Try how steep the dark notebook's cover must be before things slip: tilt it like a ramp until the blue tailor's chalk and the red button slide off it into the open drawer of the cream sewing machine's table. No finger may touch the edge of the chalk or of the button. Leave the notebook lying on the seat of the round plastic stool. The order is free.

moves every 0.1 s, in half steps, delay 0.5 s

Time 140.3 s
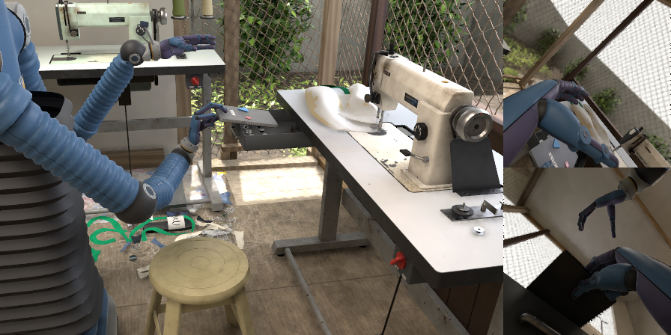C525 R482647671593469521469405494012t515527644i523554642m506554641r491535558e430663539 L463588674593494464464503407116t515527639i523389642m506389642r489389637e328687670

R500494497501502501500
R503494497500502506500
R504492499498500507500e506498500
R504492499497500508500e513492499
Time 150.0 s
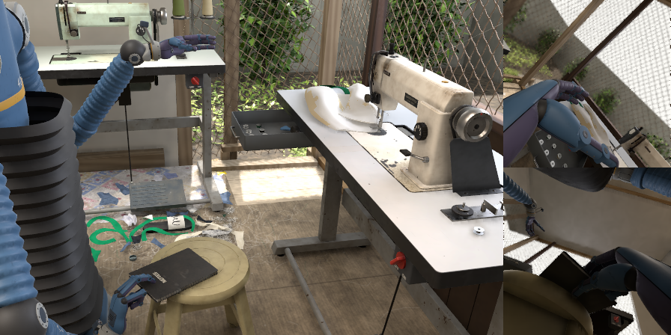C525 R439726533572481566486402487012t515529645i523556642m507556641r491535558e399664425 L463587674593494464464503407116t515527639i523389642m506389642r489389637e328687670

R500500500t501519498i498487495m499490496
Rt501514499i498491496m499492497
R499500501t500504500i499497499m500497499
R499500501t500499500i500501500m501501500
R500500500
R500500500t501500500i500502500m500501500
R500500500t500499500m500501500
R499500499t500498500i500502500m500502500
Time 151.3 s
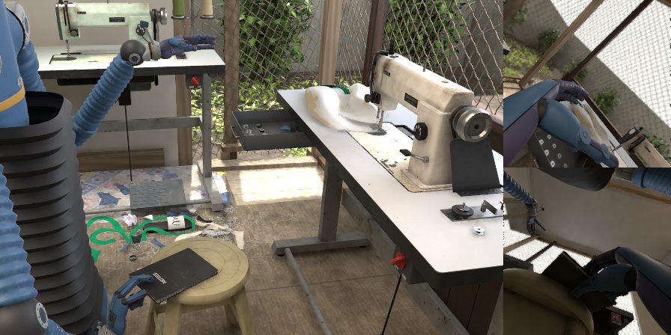C525 R439727533572482567487402488018t515526645i523559642m507559641r491535558e399664425 L463587674593494464464503407116t515527639i523389642m506389642r489389637e328687670

R459492462497500503500m500505500
R473484474490500510500m500502500r500499502
R486474491484500518500r500500501
R497466500478500523500
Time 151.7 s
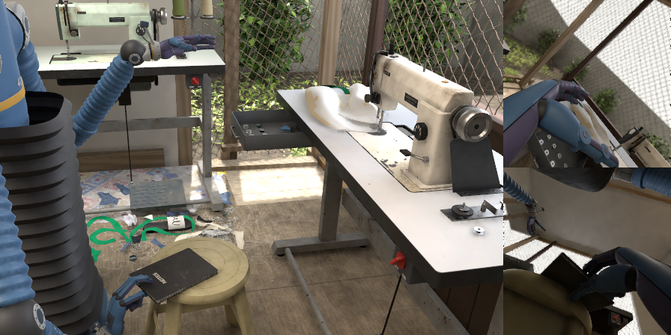C525 R434728529573483567487402488034t515517645i524567642m506567641r491533566e394664422 L464588674593494464464503407116t515527639i523389642m506389642r489389637e328687670

R500464503475498526500
R503462503475498526500
R504464504475500526500
R508466509477500525500e511446459
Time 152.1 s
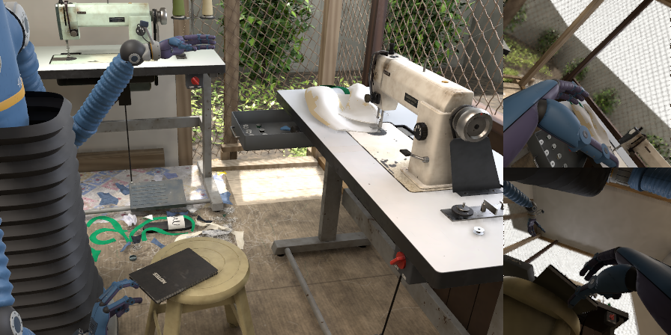C525 R428725523574493567495400495046t515511644i524572642m506572642r491531570e391658413 L463587674593494464464503407116t515527639i523389642m506389642r489389637e328687670

R512470513480500522500e514456471
R521480522488498514500e513478490
R527490529e514502509
R536496535e518516519
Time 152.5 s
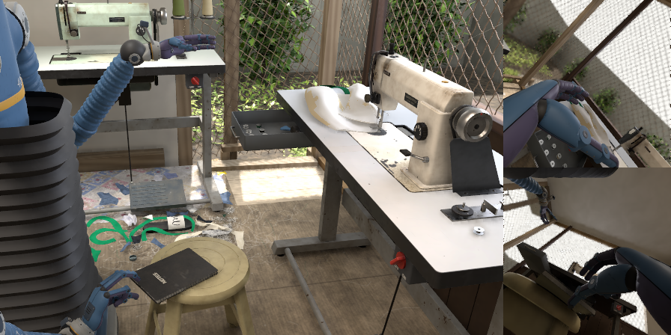C525 R429720524573517567512401511046t515511644i524572642m506572642r491531570e391645401 L463587674593494464464503407116t515527639i523389642m506389642r489389637e328687670

R538498538e518520522
R541496538e518518522
R541496538e519518523
R538496538e518518525
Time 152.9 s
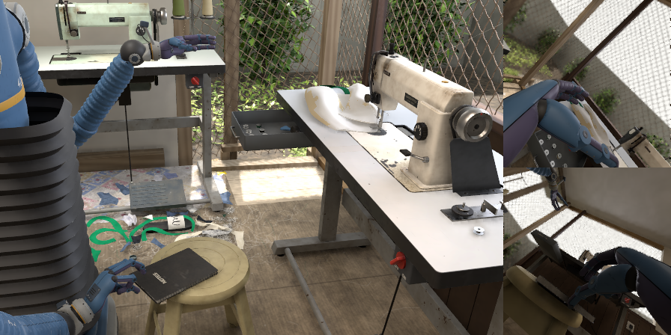C525 R432717527569534564525406523047t515510644i524572642m506572642r491531570e394639398 L463587674593494464464503407116t515527639i523389642m506389642r489389637e328687670

R537496537t499501500e516518523
R532496531e516516520
R525498523
R512496513
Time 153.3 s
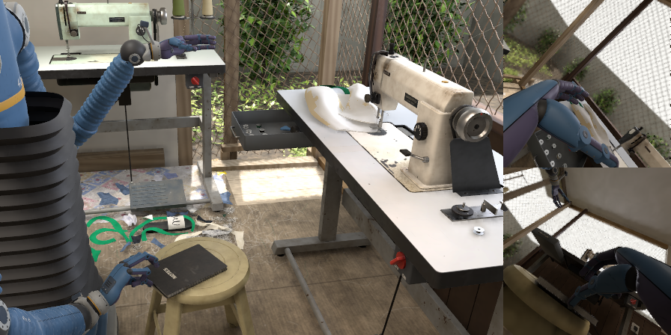C525 R442717536569534564525406523047t515510644i524572642m506572642r491531570e398643403 L464587674593494464464503407116t515527639i523389642m506389642r489389637e328687670

hold
hold
R493494496t501498500i500501500m500502500
R486488488
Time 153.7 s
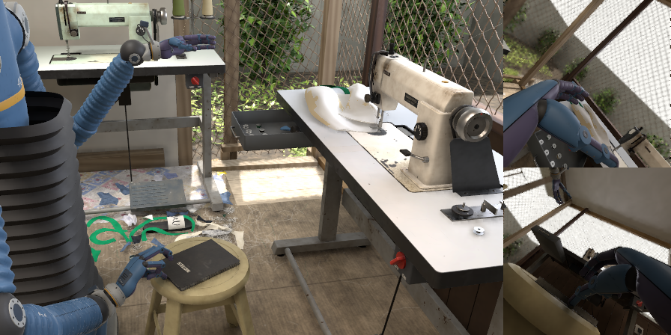C525 R449717543569534564525406523046t514511644i524572642m506572642r491531570e401646407 L464588674593494464464503407116t515527639i523389642m506389642r489389637e328687670

R474476478t501495499i500504500m500505500
R464466468t500498500i500502500m500502500
R460454463t500496499i500504500m500504500
R459446462t500498500i500501500m500501500
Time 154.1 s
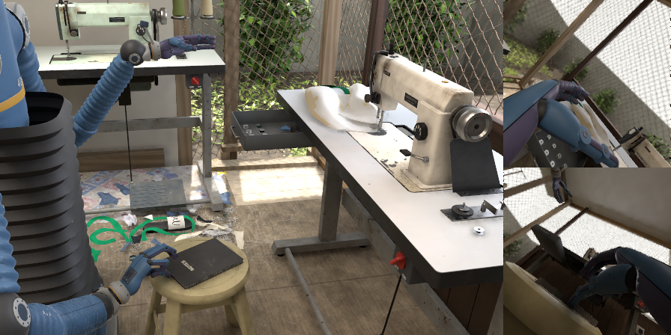C525 R449716543569534564525406523047t514511644i524572642m506572642r491531570e401646407 L463587674593494464464503407116t515527639i523389642m506389642r489389637e328687670

R457442463500500500500t500495499i500504500m500504500e487450460
R457440463t500498500i500501500m500501500e488448461
R461440465t500496499i500504500m500504500e486450464
R461446468t500499500i500502500m500501500e484454468
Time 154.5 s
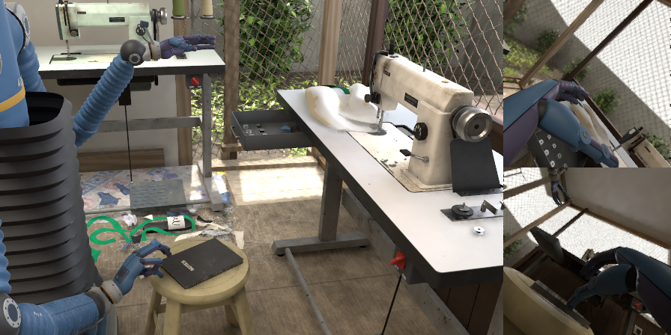C525 R443711538569534564525406523053t515507644i524575642m506576642r491531570e397640400 L463587674593494464464503407116t515527639i523389642m506389642r489389637e328687670

R471458475t500495499i500505500m500504500
R479472484t500493499i500507500m500506500
R490484493m500506500
hold
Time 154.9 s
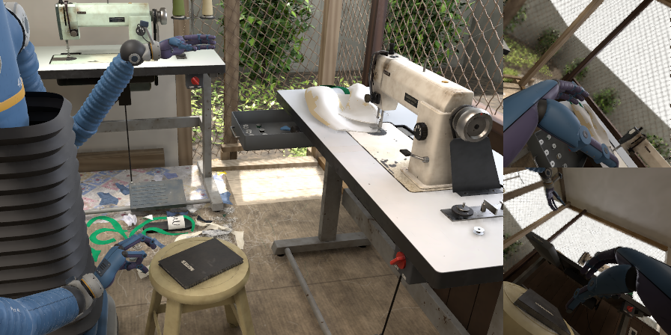C525 R435699530569534564525406523060t515504643i524578642m506579642r491531570e394629391 L463587674593494464464503407116t515527639i523389642m506389642r489389637e328687670

hold
R499498501
hold
hold
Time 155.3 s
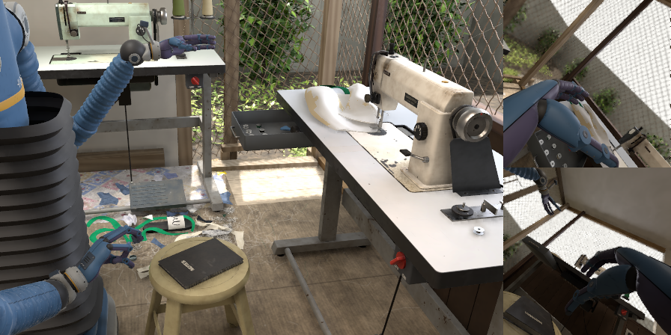C525 R429692525569534564525406523072t515498642i524585642m506585642r491531570e392622387 L463587674593494464464503407116t515527639i523389642m506389642r489389637e328687670

hold
hold
hold
hold
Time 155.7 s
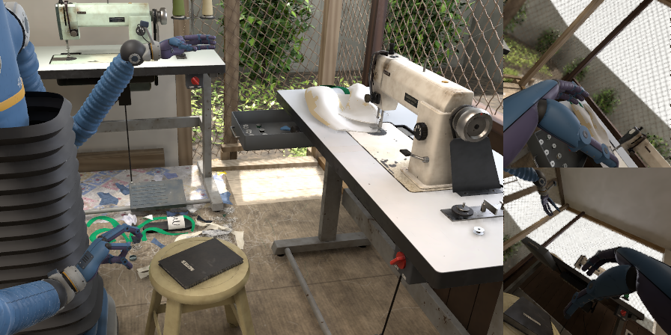C525 R429692525569534564525406523076t515496642i524587642m506587642r491531570e392623387 L464587674593494464464503407116t515527639i523389642m506389642r489389637e328687670

hold
hold
hold
hold
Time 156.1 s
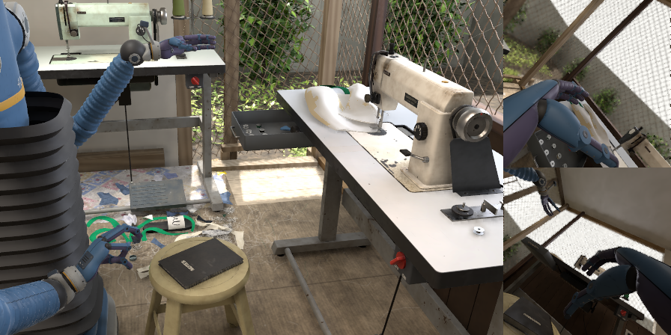C525 R429692525569534564525406523076t515496642i524587642m506587642r491531570e392623387 L463587674593494464464503407116t515527639i523389642m506389642r489389637e328687670

done
